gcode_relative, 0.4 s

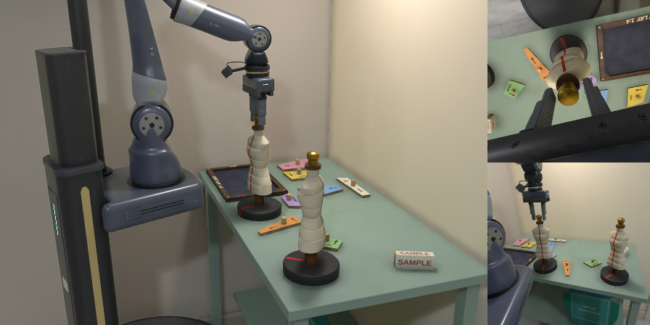R 328 -122 287, 0 0 -100, 20 98 0, 42. Base. Camera -508 -1314 638, 52 79 -31, 83 -56 -2

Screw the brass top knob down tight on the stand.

G91 G1 X0.7 Y-2.1 Z-0.5 A0.0 B0.0 C-1.7 S24.4
